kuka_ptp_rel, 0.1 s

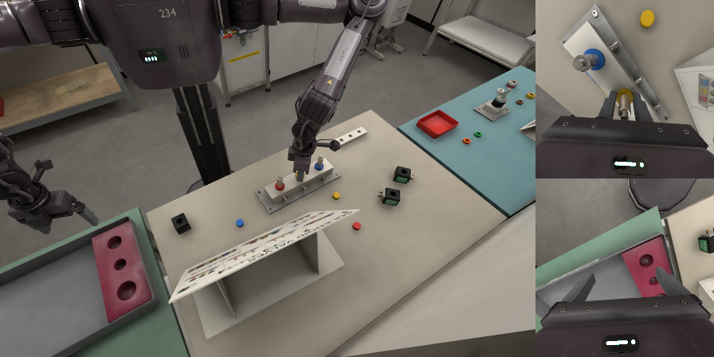R joints 113 61 -129 108 -69 5 134, 440 -322 1002, 0 0 -100, 0 100 0, 110. L joints 87 78 -116 119 -65 -14 17, 339 333 918, 0 0 -100, 93 -36 0, 30. Torso joints 836. Base. Camera 834 143 1620, -58 9 -81, 18 98 -2

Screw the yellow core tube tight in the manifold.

L: PTP_REL {A1 -0.16, A2 -0.02, A3 0.17, A4 0.01, A5 -0.01, A6 -0.11, A7 -11.92}
L: GRIP(0.0)
